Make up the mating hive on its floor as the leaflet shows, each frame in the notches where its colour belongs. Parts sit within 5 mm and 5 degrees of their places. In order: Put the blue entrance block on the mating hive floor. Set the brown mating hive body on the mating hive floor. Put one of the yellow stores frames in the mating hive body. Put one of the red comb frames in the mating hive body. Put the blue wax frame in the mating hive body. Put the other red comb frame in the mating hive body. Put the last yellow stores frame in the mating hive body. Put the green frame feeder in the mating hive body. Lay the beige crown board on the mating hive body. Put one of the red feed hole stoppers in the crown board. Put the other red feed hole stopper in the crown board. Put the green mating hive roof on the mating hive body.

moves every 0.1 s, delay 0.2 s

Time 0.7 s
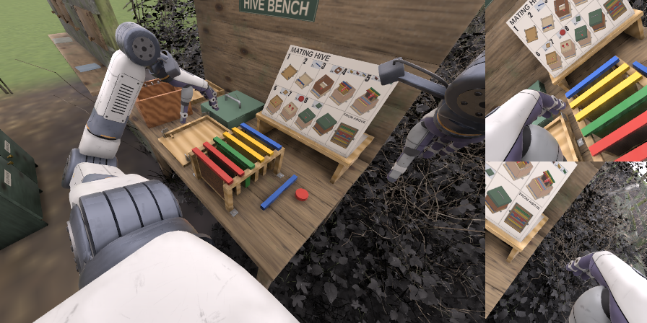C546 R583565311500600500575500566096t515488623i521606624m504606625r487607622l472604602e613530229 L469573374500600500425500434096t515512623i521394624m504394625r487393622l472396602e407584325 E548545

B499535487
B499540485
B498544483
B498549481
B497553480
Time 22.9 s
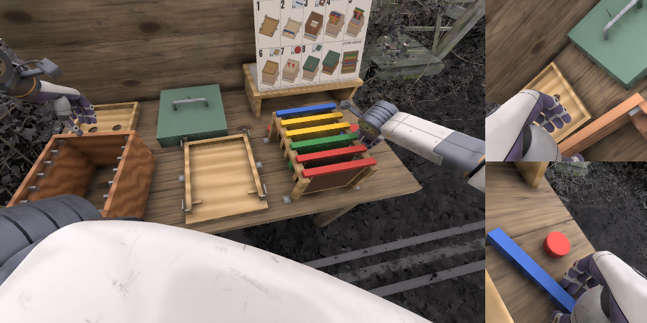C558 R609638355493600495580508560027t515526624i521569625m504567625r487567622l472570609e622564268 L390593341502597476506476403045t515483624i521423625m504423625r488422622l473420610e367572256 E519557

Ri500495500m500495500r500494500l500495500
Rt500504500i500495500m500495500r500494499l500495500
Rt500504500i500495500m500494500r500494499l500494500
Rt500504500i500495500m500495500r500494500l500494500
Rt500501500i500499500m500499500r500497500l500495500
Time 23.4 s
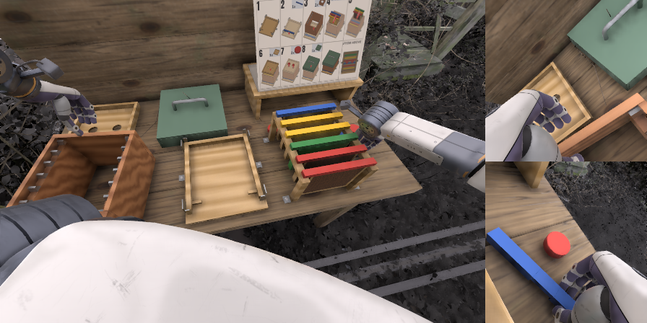C558 R609638355493600495580508560016t515530624i521563626m504560626r487558621l472563609e622564268 L390593341502597476506476403045t515483624i521423625m504423625r488422622l473420610e367572256 E519557

Rt501507498i499497499m500499499
Rt501513496i499495498m500498498r500499499
Rt501516495i499493497m500496498r500498499
Rt501514495
Rt501514496i500491497m501495498l501498500
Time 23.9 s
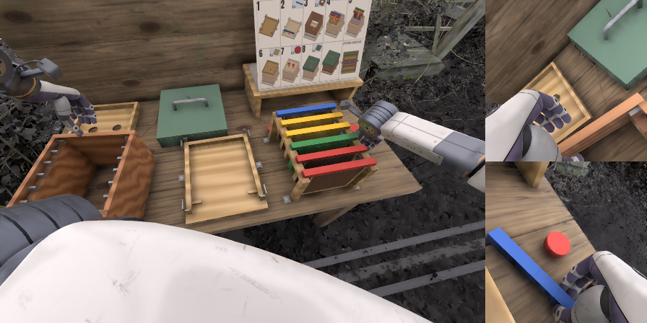C558 R609638355493600495580508560014t515532624i521562625m504559625r487556621l472558609e622564268 L390593341502597476506476403045t515483624i521423625m504423625r488422622l473420610e367572256 E519557

hold
Rt500514496i500491498
hold
hold
R500490500
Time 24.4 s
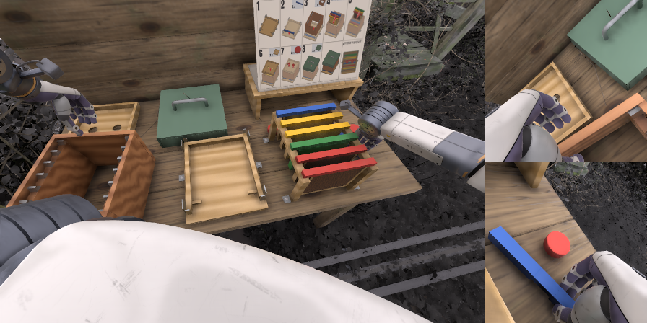C558 R609638355493600495580508560013t516532624i521562626m504559625r487555621l473556609e622564268 L390593341502597476506476403045t515483624i521423625m504423625r488422622l473420610e367572256 E519557

R500478500
R500460501
R500450500
R500441500
R499441499
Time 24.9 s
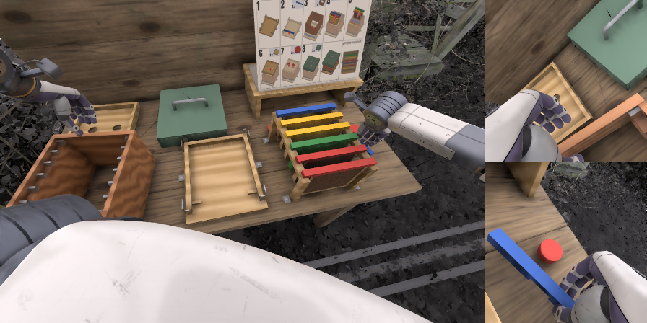C558 R609625355493600495580508560013t516532624i521562626m504559625r487555621l473556609e623558266 L390593341502597476506476403045t515483624i521423625m504423625r488422622l473420610e367572256 E519557

R492442496
R483448491
R473459485500497500500
R467472482500493500500
R467485482499487501500
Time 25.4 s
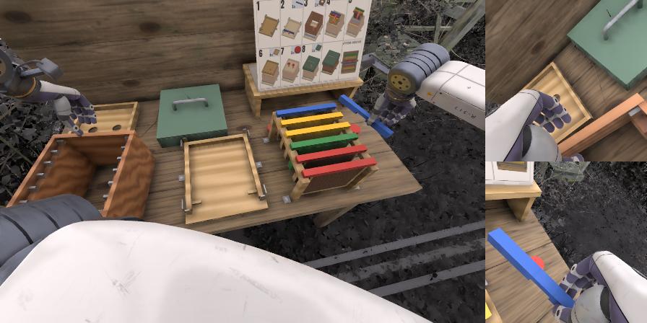C558 R603599352493600495579508561013t516532624i521562626m504559625r487555621l473556609e625547265 L390593341502597476506476403045t515483624i521423625m504423625r488422622l473420610e367572256 E519557

R468492483499483501500
R465496482500482500500
R458498478500482500500
R453499476500483500500
R451499475499483501500
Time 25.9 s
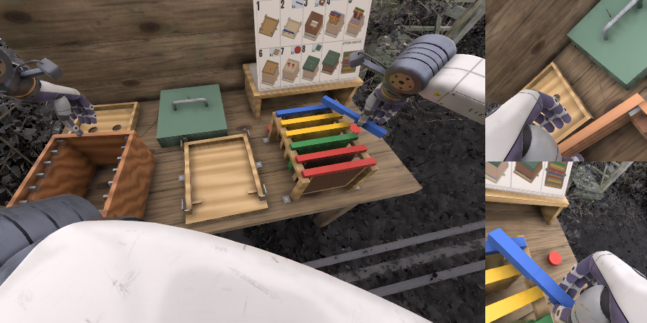C558 R586594343495600494561508579013t516532624i521562626m504559625r487555621l473556609e627545262 L390593341502597476506476403045t515483624i521423625m504423625r488422622l473420610e367572256 E519557

R450500475499483501500
R451500476500483500500
R451499476500483500500
R450499476500484500500
R450499476499484501500t499514496
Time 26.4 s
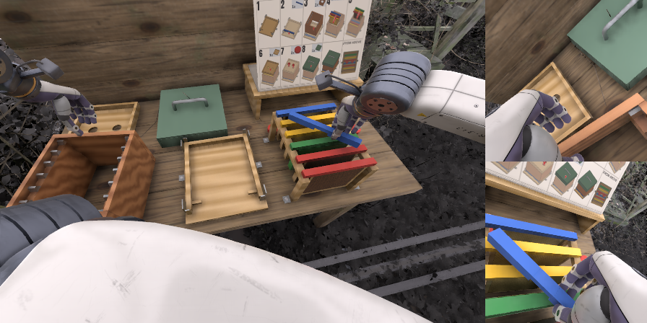C558 R562594331497600492535508593013t516532624i521562626m504559625r487555621l473556609e624544266 L390593341502597476506476403045t515483624i521423625m504423625r488422622l473420610e367572256 E519557

R450499476500484501500
R450499476500484501500e480494521
R449499476500483500500e476494524
R449499477500483500500
R449499477500483500500
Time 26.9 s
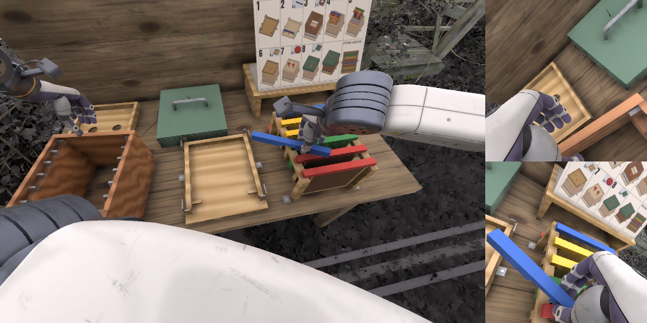C558 R537593319499600492508508599013t515532624i521561626m504559625r487555621l473556609e616542276 L390593341502597476506476403045t515483624i521423625m504423625r488422622l473420610e367572256 E519557

R451499478499484501500
R455499480499483500500
R462500484500481500500
R468503488500481500500
R467510487500486501500
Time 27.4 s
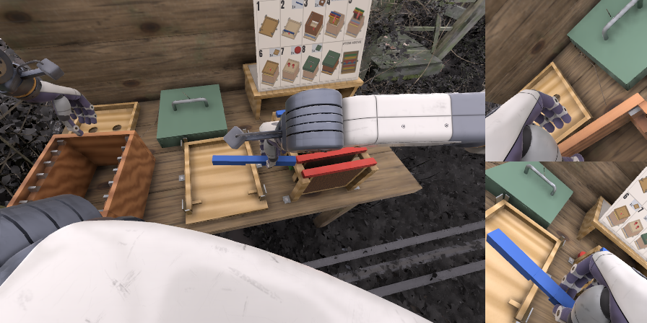C558 R514593309502600492479509597013t515532624i521561626m504559625r487555621l473556609e602542287 L390593341502597476506476403045t515483624i521423625m504423625r488422622l473420610e367572256 E519557

R464518483500492501500
R466532482
R473544486500499500500
R485553492
R495554497
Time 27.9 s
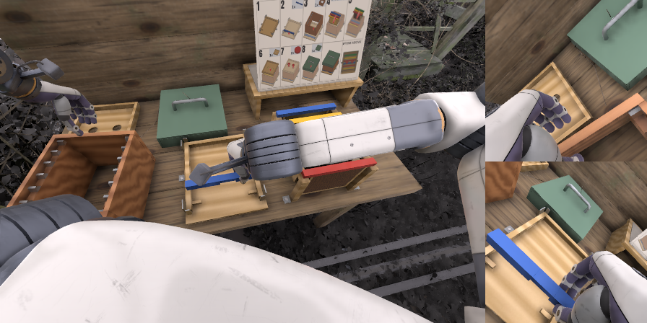C558 R498605302503600492465509593013t515532624i521561626m504559625r487555621l473556609e588549295 L390593341502597476506476403045t515483624i521423625m504423625r488422622l473420610e367572256 E519557

R500544500500500501500
R501531500
R500516500
hold
Rt499514496m500496499r501498499
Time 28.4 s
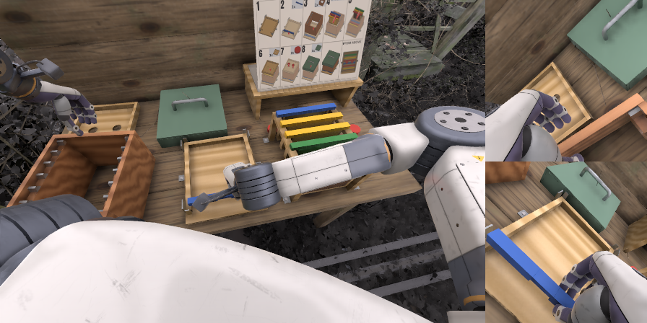C558 R496624301503600492465509593013t515532624i521561626m504559625r487555621l473556609e586560295 L390593341502597476506476403045t515483624i521423625m504423625r488422622l473420610e367572256 E519557

hold
hold
R500506499500499501500
R501513498501499502500
R501519498501499502500
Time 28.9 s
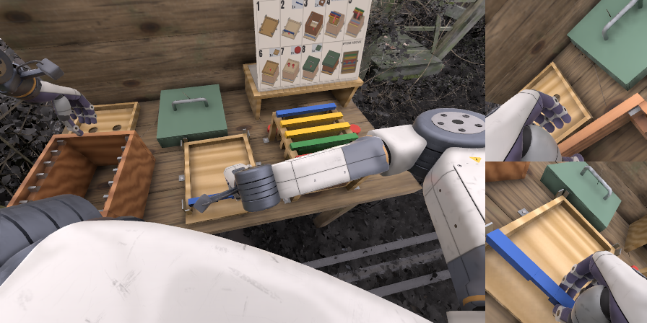C558 R496625301502600492465508593013t515532624i521561626m504559626r488556621l473556609e586561295 L390593341502597476506476403045t515483624i521423625m504423625r488422622l473420610e367572256 E519557

R501520499
R500518501
R500513502t499511497i500494498m500497499r500499500
R500507502t500504499i500498499m500499499
Rt500499500i500501500m500501500r500501500l500501500
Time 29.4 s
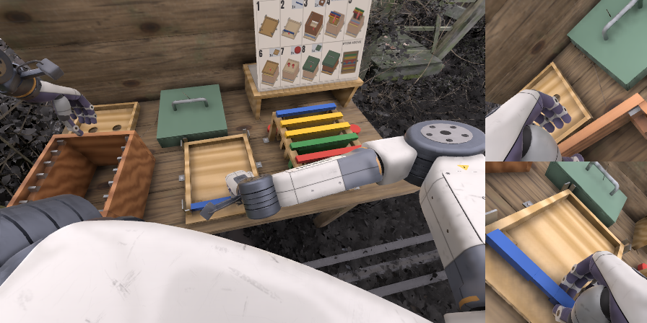C558 R497633301501600493464507593014t515531624i521561626m504559626r488556621l473556609e587566293 L390593341502597476506476403045t515483624i521423625m504423625r488422622l473420610e367572256 E519557

Rt500497500i500503500m500503500r500503500l500504500
Rt500495500i500505500m500505500r500505500l500506500
Rt500492500i500508500m500510500r500510500l498513500
Rt500496500i500505500m500508500r500510500l499511500
Rr500508500l500509500
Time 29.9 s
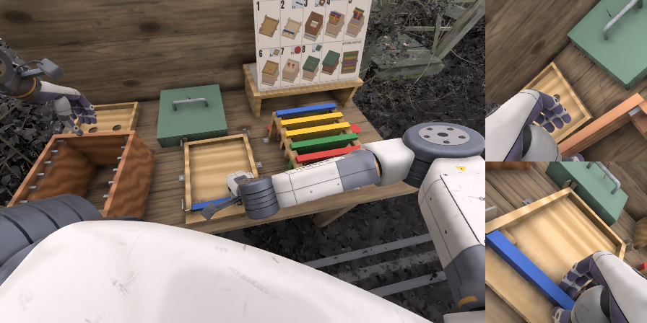C558 R497634301501600493464507593026t515526625i521567626m504565626r488562622l472563609e587567293 L390593341502597476506476403045t515483624i521423625m504423625r488422622l473420610e367572256 E519557

Rm500501500
hold
hold
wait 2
Le497490496
Le496484495
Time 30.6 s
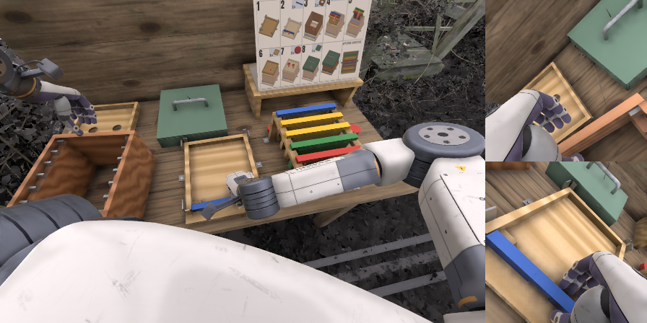C558 R497634301501600493464507593031t515524624i521570626m504570626r488570622l472572609e587567293 L390593341502597476506476403045t515483624i521423625m504423625r488422622l473420610e367572256 E519557

Le495480493
Le496481494
Le497484495
hold
hold
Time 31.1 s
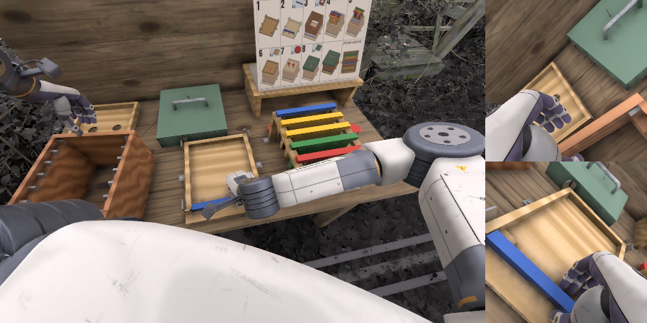C558 R497634301501600493464507593031t515524624i521570626m504570626r488570622l472572609e587566293 L390593341502597476506476403045t515483624i521423625m504423625r488422622l473420610e365563253 E519557

hold
R500489500 L500508500
R500476500 L500517500e502511498
R500459500 L500528500e504520497
R500448501 L499535500e506525497
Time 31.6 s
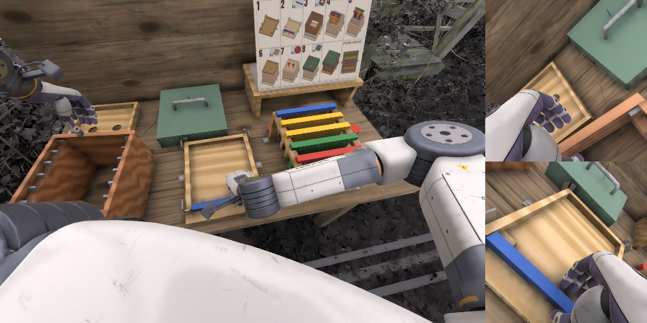C558 R496630301501600493464507593031t515524624i521570626m504570626r488570622l472572609e587564294 L390596341502597476506476403045t515483624i521423625m504423625r488422622l473420610e365564253 E519557

R504441503 L500536500e506523495
R510442507 L500532500e506521496
R522450515 L500524500e505517497
R534462524500501500500 L500517500t500495500i500504500m500505500r500505500l500503500e504513498
R544476530501501500500 L501509500e503509499
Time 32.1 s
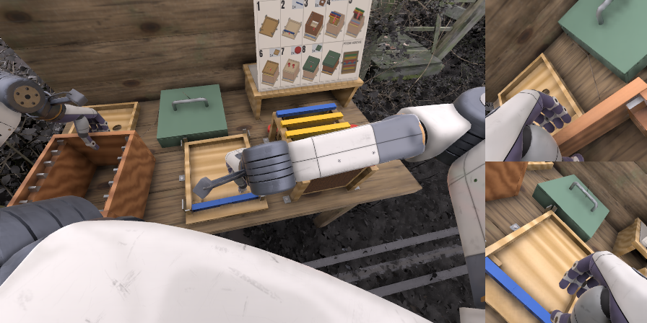C558 R501603304501600493464507593031t515524624i521570626m504570626r488570622l472572609e593547293 L390612341502597476506476403045t515483624i521423625m504423625r488422622l473420610e368574251 E519557

R548486533502502501500 Li500504500m500505500r500505500l500503500e503508500
R550494534 Lt500497500i500504500m500505500r500505500l500503500
R550497536502502500500 Lt500497500m500505500r500505500l500503500
R550499535 Lt500497500i500503500m500505500r500505500l500503500
R550499535502501500500 Lt500497500i500504500m500505500r500505500l500504500
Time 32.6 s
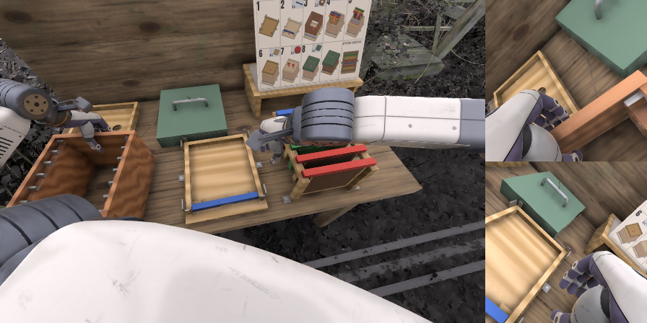C558 R524596320500600495466504594031t515524624i521570626m504570626r488570622l472572609e613543278 L390614341502597476506476403032t515477624i521429625m504431625r488430622l473425610e369578251 E519557

R551499535502501500500 Lt500497500m500505500r500505500
R550498535502502500500 Lt500496500i500503500m500505500r500505500l500504500
R549498535502502500500 Lt500496500i500503500m500505500r500505500l500505500
R547498534502501500500 Lt500496500i500503500m500505500r500505500l500505500
R539499527502501500500 Lt500496500i500503500m500500499r500505500l500506500
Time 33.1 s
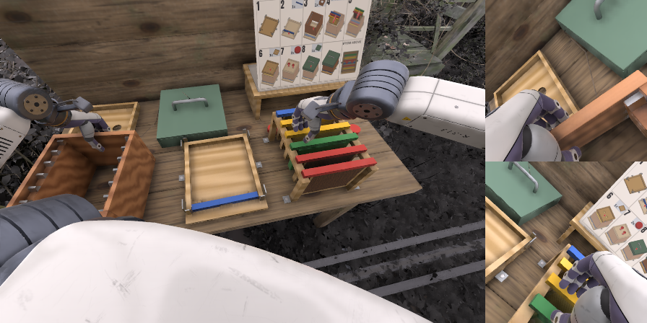C558 R549595337500600498468502595031t515524624i521570626m504570626r488570622l472572609e624545266 L390614341502597476506476403021t515472624i521434625m504438626r488438622l473431610e369578251 E519557

R527499518 Lt499496500i500503500m500499499r500503500l500506500
R514499509 Lt499496500i500503500r500500499l500506500
Lt500496500i500504500r500500499l500506500
Lt500501500l500506500
R500500500 Lt501492498i500503499m500501500r500502499l500500499
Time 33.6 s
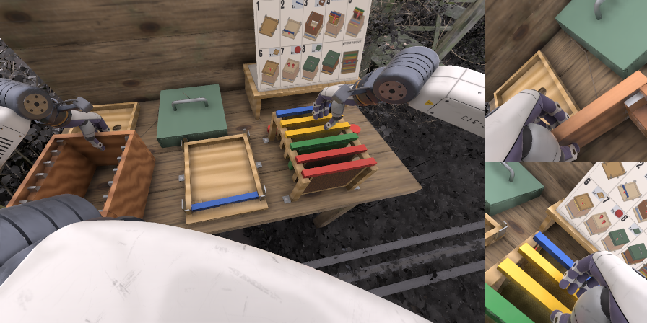C558 R561595346500600500469500595031t515524624i521570626m504570626r488570622l472572609e627546263 L390614341502597476506476403014t515467625i521438625m504438625r487439622l472441610e369578251 E519557

Lt503474490i499512496m500506498r501504499
Lt505460478i499520491m500511495r501506498
Lt506457474i499523489m500512494r501507498l500501500
Li499524489m501513495
Lt506458475m501512495
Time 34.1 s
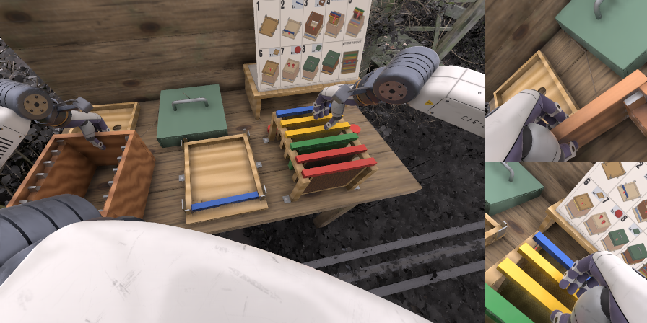C558 R561595346500600500469500595031t515524624i521570626m504570626r488570622l472572609e627546263 L390614341502597476506476403010t515464624i521440625m503439624r488440622l472442609e369578251 E519557

Ll501502500
Lr500507497
hold
Ll500500499
L500494500
L500484500
L502469501
L505455502
L516452503
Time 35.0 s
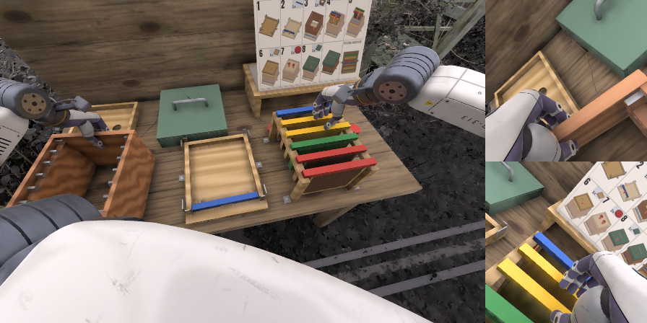C558 R561595346500600500469500595031t515524624i521570626m504570626r488570622l472572609e627546262 L390611340502597476506476403010t516465624i522440625m504439625r487440621l473443608e369577251 E519557

L530455506
L542468510495500500500
L549483514493500500500
L551496515492500500500
R500500500 L552501515492500500500
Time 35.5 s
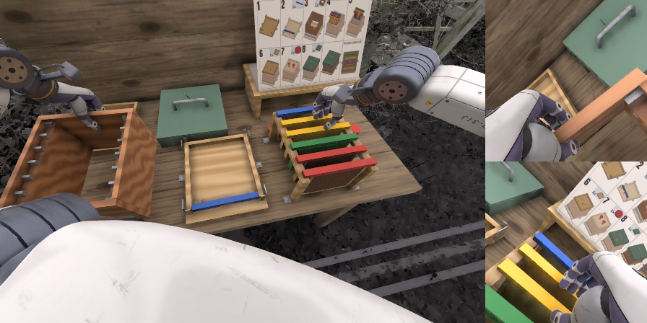C558 R561595346500600500469500595031t515524624i521570626m504570626r488570622l472572609e627546263 L402593344501598478506478403010t517464624i523439625m504439624r487441621l473443608e367569264 E519557

L552502513493500499500t503458475i497526488r501505499
L551502513494500499500
L552502513494500499500
L552502513493500499500
L552502513493500499500
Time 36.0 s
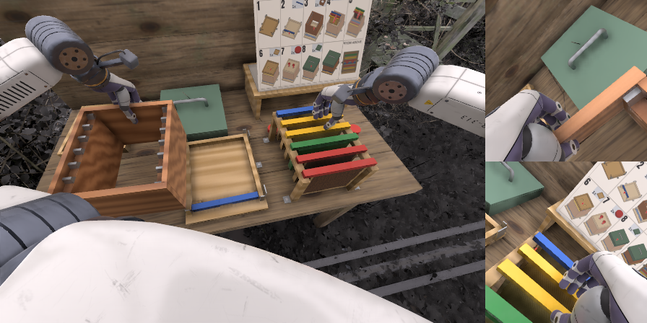C558 R561595346500600500469500595031t515524624i521570626m504570626r488570622l472572609e627546263 L428594350500596472506472404010t517464624i522439625m504439625r488441621l473443608e370550285 E519557

L552501513494500499500
L552501513494501499500e540455546
L551501513494501499500e544459543
L552501514494500499500e549461540
L552501513494500499500t502458475m501513494r501506498e553466537
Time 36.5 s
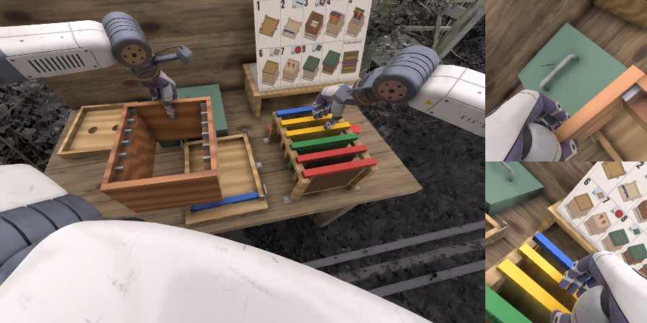C558 R561595346500600500469500595031t515524624i521570626m504570626r488570622l472572609e627546263 L453597356500594467505467406010t517464624i522438625m504439625r488442621l473443608e386528306 E519557

L546500512494500499500
L537499509494500499500
L523498506
L510498502
Lt501459475
